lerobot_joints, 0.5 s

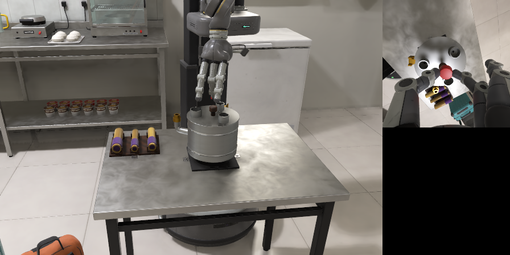R joints 19 30 -2 126 -3 15 11, 507 -170 260, 18 -8 -98, 78 -59 19, 26, tips 0 -26 175, 30 97 176, 0 23 177, -30 97 176. Torso joints 891. Camera 1548 -587 663, -86 27 -43, 30 95 0
{"j1.pos": 19.1, "j2.pos": 29.7, "j3.pos": -1.6, "j4.pos": 125.9, "j5.pos": -2.6, "j6.pos": 15.3, "j7.pos": 11.5, "grip.pos": 17, "thumb_x.pos": 0.0, "thumb_y.pos": -26.0, "thumb_z.pos": 174.9, "index_x.pos": 30.3, "index_y.pos": 97.4, "index_z.pos": 175.6, "middle_x.pos": 0.0, "middle_y.pos": 23.2, "middle_z.pos": 176.8, "ring_x.pos": -30.3, "ring_y.pos": 97.4, "ring_z.pos": 175.6, "t1.pos": 890.7}

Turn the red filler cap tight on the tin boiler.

{"j1.pos": 39.6, "j2.pos": 31.4, "j3.pos": 4.8, "j4.pos": 125.9, "j5.pos": -9.4, "j6.pos": 20.2, "j7.pos": -3.7, "grip.pos": 7, "thumb_x.pos": 0.0, "thumb_y.pos": -4.8, "thumb_z.pos": 166.9, "index_x.pos": 30.3, "index_y.pos": 97.0, "index_z.pos": 175.8, "middle_x.pos": 0.0, "middle_y.pos": -8.0, "middle_z.pos": 162.8, "ring_x.pos": -30.3, "ring_y.pos": 97.1, "ring_z.pos": 175.8, "t1.pos": 890.8}
